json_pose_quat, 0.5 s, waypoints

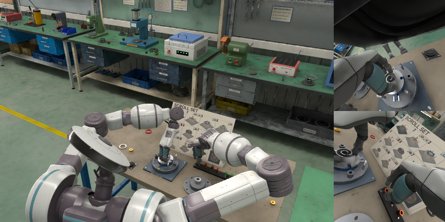R 734 -264 63, 0 0 -100, 93 38 0, 21, tips 22 37 154, 34 79 155, 9 79 155. L 680 -85 84, 0 2 -100, 100 -1 0, 34, tips 22 -30 153, 34 -85 155, 9 -84 154. Base. Camera -525 -457 1104, 83 25 -50, 29 -96 0
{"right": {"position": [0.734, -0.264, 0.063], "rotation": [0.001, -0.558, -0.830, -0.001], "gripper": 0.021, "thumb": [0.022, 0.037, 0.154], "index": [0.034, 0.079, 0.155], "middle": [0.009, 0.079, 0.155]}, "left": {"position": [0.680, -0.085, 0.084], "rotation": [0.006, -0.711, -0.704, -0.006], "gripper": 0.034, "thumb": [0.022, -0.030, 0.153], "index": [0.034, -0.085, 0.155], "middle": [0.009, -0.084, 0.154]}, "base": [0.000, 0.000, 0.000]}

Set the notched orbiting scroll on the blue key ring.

{"right": {"position": [0.734, -0.264, 0.043], "rotation": [0.002, -0.554, -0.833, 0.003], "gripper": 0.022, "thumb": [0.021, 0.037, 0.153]}, "left": {"position": [0.681, -0.085, 0.084], "rotation": [0.001, -0.708, -0.707, -0.004], "gripper": 0.039, "thumb": [0.022, -0.026, 0.153], "index": [0.034, -0.089, 0.155], "middle": [0.009, -0.088, 0.154]}, "base": [0.000, 0.000, -0.001]}
